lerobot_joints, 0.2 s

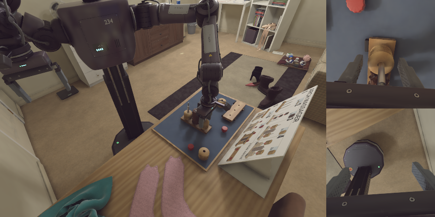R joints -12 133 37 127 -75 44 152, 368 -249 397, 0 0 -100, 0 -100 0, 110. L joints 95 48 -126 86 -58 5 -31, 503 316 67, 0 0 -100, 35 -94 0, 62. Torso joints 776. Base. Camera 901 -57 662, -68 26 -68, 43 90 -9
{"right_j1.pos": -11.8, "right_j2.pos": 132.9, "right_j3.pos": 36.7, "right_j4.pos": 127.0, "right_j5.pos": -74.6, "right_j6.pos": 43.7, "right_j7.pos": 152.0, "right_grip.pos": 100, "left_j1.pos": 94.6, "left_j2.pos": 47.6, "left_j3.pos": -125.8, "left_j4.pos": 85.7, "left_j5.pos": -57.7, "left_j6.pos": 5.3, "left_j7.pos": -30.6, "left_grip.pos": 56, "t1.pos": 775.5, "forward.pos": 0.0, "left.pos": 0.0, "turn_left.pos": 0.0}

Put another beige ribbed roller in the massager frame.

{"right_j1.pos": -11.7, "right_j2.pos": 132.8, "right_j3.pos": 36.7, "right_j4.pos": 127.1, "right_j5.pos": -74.7, "right_j6.pos": 43.7, "right_j7.pos": 152.1, "right_grip.pos": 100, "left_j1.pos": 98.4, "left_j2.pos": 49.5, "left_j3.pos": -124.6, "left_j4.pos": 88.8, "left_j5.pos": -61.7, "left_j6.pos": 6.0, "left_j7.pos": -30.2, "left_grip.pos": 56, "t1.pos": 775.6, "forward.pos": -0.1, "left.pos": 0.0, "turn_left.pos": 0.0}
